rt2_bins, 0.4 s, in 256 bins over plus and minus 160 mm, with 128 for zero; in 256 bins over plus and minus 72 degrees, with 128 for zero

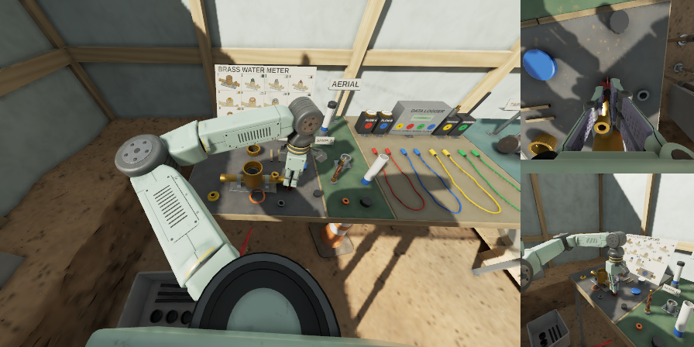R 610 -85 50, 0 0 -100, -99 14 0, 10. Camera 233 3 521, 65 3 -76, 4 -100 0

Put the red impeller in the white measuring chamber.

0 126 123 145 128 128 130 236
